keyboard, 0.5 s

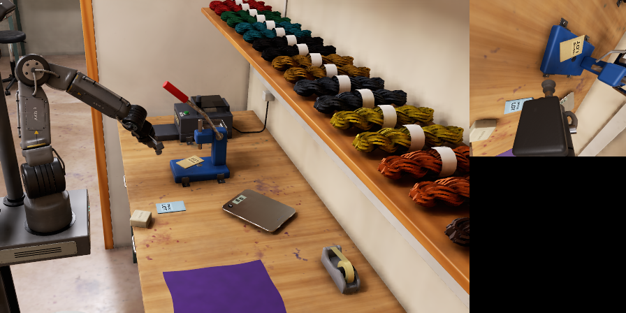R -239 857 1569, 35 86 38, 52 -51 68, 40. Base. Camera 988, 2 48 88, 100 -5 0

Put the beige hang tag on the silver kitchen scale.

> a1 f4 s4 e2 l1
